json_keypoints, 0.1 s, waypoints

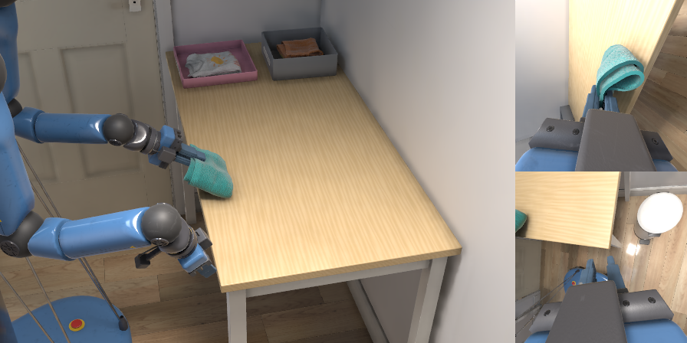R 448 -279 81, 37 33 -87, 31 -93 -22, 23. L 486 104 83, 85 0 -53, -53 0 -85, 12. Base. Camera 349 -1309 1093, 16 79 -60, 98 -21 0
{"right": {"points": [403.9, -319.1, 184.9, 441.5, -259.0, 85.7, 454.8, -299.3, 75.9]}, "left": {"points": [384.6, 103.9, 146.7, 477.8, 103.8, 69.5, 495.0, 104.0, 96.9]}, "base": [0.0, 0.0, 0.000]}

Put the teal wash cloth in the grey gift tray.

{"right": {"points": [404.1, -318.8, 184.5, 441.3, -258.8, 85.1, 455.1, -298.9, 75.5]}, "left": {"points": [401.6, 118.0, 199.3, 497.8, 118.3, 125.9, 513.0, 118.4, 152.2]}, "base": [0.6, 0.1, 0.000]}
